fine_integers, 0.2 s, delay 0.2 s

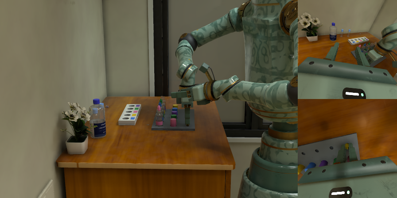R 377 -102 34, -1 0 -100, 19 98 0, 11. L 442 77 197, 70 -68 -21, -70 -71 -1, 52. Base. Camera 666 1384 520, -8 -96 -25, -100 9 -2
37747,-10184,3381,-3056,-31135,20,1085,44250,7739,19743,19698,-8110,16010,5173,0,0,0

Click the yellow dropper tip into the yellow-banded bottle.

38771,-12261,9354,-3064,-31126,30,805,44255,7730,19739,19699,-8110,16010,5173,-5,-6,1
